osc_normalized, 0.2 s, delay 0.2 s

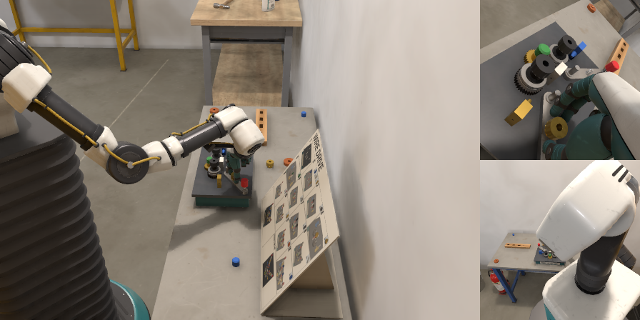R 508 -349 887, -1 0 -100, 52 85 0, 29, tips 15 25 124, 24 68 125, 6 69 125, -9 40 65, -21 39 59. Base. Camera -205 -1175 1696, 55 62 -57, 75 -67 0

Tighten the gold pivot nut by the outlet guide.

[-0.001, -0.004, 0.002, -0.002, -0.004, 0.312, 0.39, 0.000, 0.000, 0.000, 0.000, 0.000, 0.000, 0.000, 0.000, 0.000, 0.000, 0.000, 0.000, 0.000, 0.000, 0.000, 0.000, 0.000, 0.000]
